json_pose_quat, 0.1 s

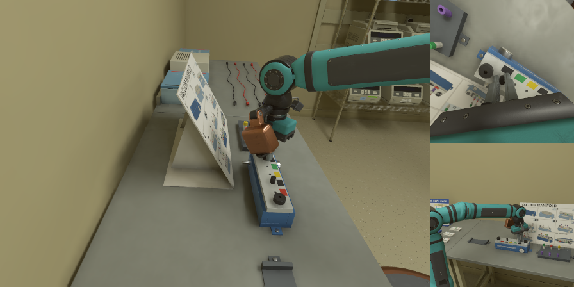R 433 -435 77, 0 0 -100, -53 85 0, 11. Base. Camera 745 104 468, -24 -82 -52, -97 25 6
{"arm": {"position": [0.433, -0.435, 0.077], "rotation": [0.001, 0.274, -0.962, 0.000], "gripper": 0.011}, "base": [0.000, 0.000, 0.000]}

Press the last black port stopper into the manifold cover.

{"arm": {"position": [0.433, -0.436, 0.078], "rotation": [0.002, 0.274, -0.962, -0.001], "gripper": 0.021}}
